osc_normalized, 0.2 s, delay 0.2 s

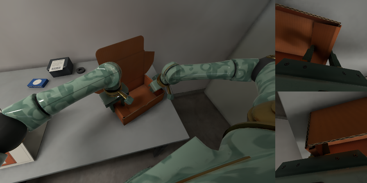R 482 -315 26, 45 6 -89, -12 99 0, 9. L 452 -88 53, 1 0 -100, -14 99 0, 45. Base. Camera 168 -37 501, 55 -31 -77, -49 -87 0

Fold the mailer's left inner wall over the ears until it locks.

[0.000, 0.000, 0.000, 0.000, 0.000, 0.000, 0.89, 0.006, 0.033, -0.026, 0.062, -0.220, -0.011, 0.45, 0.000, 0.000, 0.000]
